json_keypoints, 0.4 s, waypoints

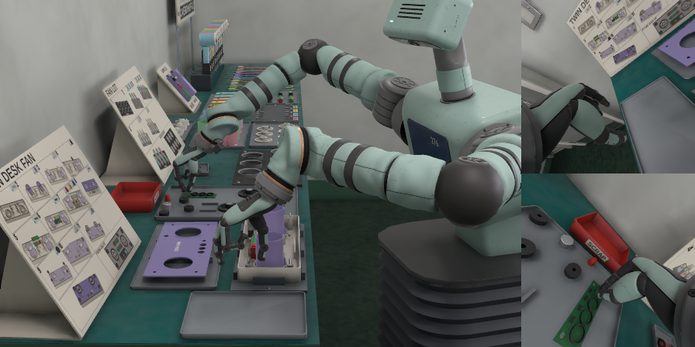R 572 -502 25, 0 0 -100, 95 -32 0, 0, tips 13 33 105, 14 47 106, 5 37 58. L 569 219 132, 0 0 -100, -100 0 0, 36, tips 13 -6 104, 13 -73 105, 5 -36 62. Base. Camera 781 1331 618, -21 -93 -29, -98 22 -1
{"right": {"points": [571.5, -502.2, 145.2, 562.3, -498.7, 25.2, 581.3, -505.1, 25.2], "thumb": [12.9, 33.0, 104.9], "index": [13.8, 46.8, 105.8], "middle": [5.4, 36.8, 58.3]}, "left": {"points": [569.3, 218.6, 252.4, 541.1, 218.7, 132.4, 597.2, 218.6, 132.4], "thumb": [12.9, -6.0, 104.2], "index": [13.1, -72.9, 104.9], "middle": [5.2, -36.4, 62.4]}, "base": [0.0, 0.0, 0.000]}

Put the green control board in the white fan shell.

{"right": {"points": [570.1, -498.1, 173.1, 560.8, -494.4, 53.1, 579.6, -501.1, 53.1], "thumb": [13.4, 38.5, 103.3], "index": [14.7, 40.9, 104.0], "middle": [5.4, 36.8, 58.1]}, "left": {"points": [569.5, 218.3, 252.4, 541.2, 218.3, 132.4, 597.4, 218.2, 132.3], "thumb": [13.0, -5.8, 104.2], "index": [13.2, -73.1, 104.9], "middle": [5.1, -36.6, 61.6]}, "base": [0.1, 0.0, 0.000]}
